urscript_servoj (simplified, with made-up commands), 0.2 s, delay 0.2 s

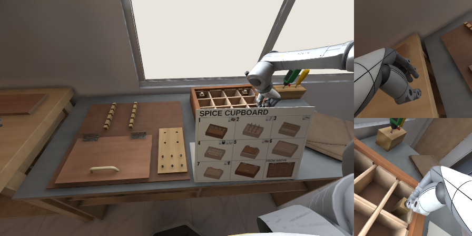R joints 88 81 -108 86 -106 81 -56, 557 -566 102, 1 -1 -100, -13 -99 0, 0, tips 18 45 134, 19 55 136, 7 47 74, -11 44 65. L joints 12 79 2 116 65 -77 34, 565 533 221, 0 0 -100, -100 -8 0, 24, tips 15 -30 134, 26 -70 135, 6 -70 136, -11 -44 71. Torso joints 686. Base. Head -13 46. Camera 128 -14 586, 68 -16 -72, -23 -97 0
right: servoj([1.5274, 1.4200, -1.8931, 1.5051, -1.8583, 1.4165, -0.9848])
right: rq_move(255)
right: set_thumb([0.018, 0.045, 0.134])
right: set_index([0.019, 0.055, 0.136])
right: set_middle([0.007, 0.047, 0.074])
right: set_ring([-0.011, 0.044, 0.065])
left: servoj([0.2049, 1.3723, 0.0430, 2.0320, 1.1390, -1.3356, 0.5984])
left: rq_move(195)
left: set_thumb([0.015, -0.030, 0.134])
left: set_index([0.026, -0.070, 0.135])
left: set_middle([0.006, -0.070, 0.136])
left: set_ring([-0.011, -0.044, 0.071])
set_torso([0.686])
set_base([0.000, 0.000, 0.0000])
set_head([-0.2281, 0.8021])

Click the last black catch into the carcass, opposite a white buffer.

right: servoj([1.5397, 1.4306, -1.8896, 1.5181, -1.8553, 1.4350, -0.9934])
right: set_thumb([0.019, 0.064, 0.125])
right: set_index([0.022, 0.033, 0.126])
right: set_middle([0.007, 0.047, 0.069])
right: set_ring([-0.011, 0.045, 0.061])
left: servoj([0.2001, 1.3753, 0.0517, 2.0329, 1.1442, -1.3358, 0.5966])
left: rq_move(196)
set_torso([0.685])
set_base([0.000, 0.000, 0.0003])
